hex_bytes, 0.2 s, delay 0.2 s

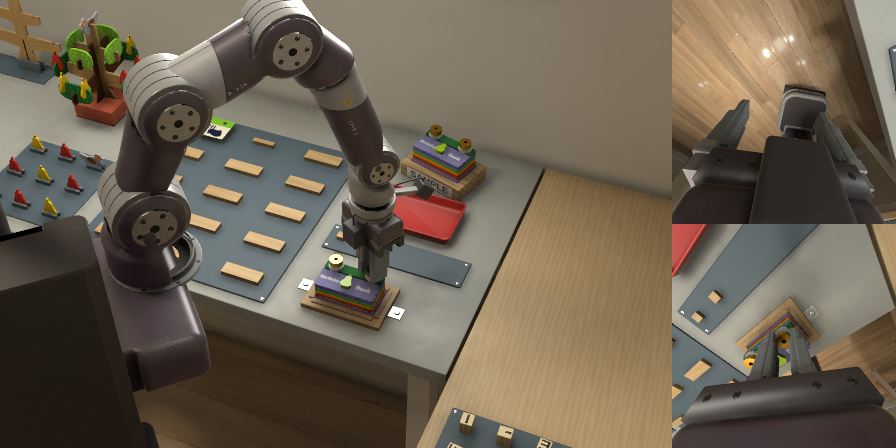R 26 1170 1139, 0 100 0, 59 0 -80, 20. L -814 1135 1231, 0 100 0, 94 0 35, 94. Base. Camera 1235, -2 69 73, 100 3 0

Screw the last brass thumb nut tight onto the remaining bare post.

8008027FD7F6803617A19800800800800800800000800800800
